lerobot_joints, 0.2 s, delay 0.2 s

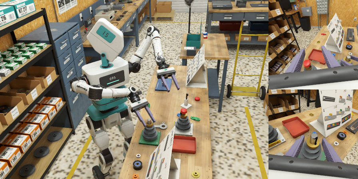R joints 104 -1 -110 107 -137 88 116, 526 58 140, 85 1 -53, 1 -100 0, 64. L joints 6 140 -3 133 30 -12 -71, 519 266 325, 88 -24 -42, -26 -97 0, 60. Torso joints 360. Base. Camera 1647 -671 1203, -75 42 -51, 52 85 -7
{"right_j1.pos": 104.0, "right_j2.pos": -0.7, "right_j3.pos": -110.1, "right_j4.pos": 106.9, "right_j5.pos": -137.4, "right_j6.pos": 87.9, "right_j7.pos": 116.3, "right_grip.pos": 50, "left_j1.pos": 5.7, "left_j2.pos": 139.9, "left_j3.pos": -2.6, "left_j4.pos": 133.1, "left_j5.pos": 30.1, "left_j6.pos": -12.1, "left_j7.pos": -71.3, "left_grip.pos": 47, "t1.pos": 360.1, "forward.pos": 0.0, "left.pos": 0.0, "turn_left.pos": 0.0}

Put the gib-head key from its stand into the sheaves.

{"right_j1.pos": 105.9, "right_j2.pos": -1.0, "right_j3.pos": -107.1, "right_j4.pos": 111.4, "right_j5.pos": -134.7, "right_j6.pos": 92.4, "right_j7.pos": 117.6, "right_grip.pos": 50, "left_j1.pos": 5.7, "left_j2.pos": 139.9, "left_j3.pos": -2.6, "left_j4.pos": 133.1, "left_j5.pos": 30.1, "left_j6.pos": -12.1, "left_j7.pos": -71.3, "left_grip.pos": 47, "t1.pos": 360.1, "forward.pos": 0.0, "left.pos": 0.0, "turn_left.pos": 0.0}
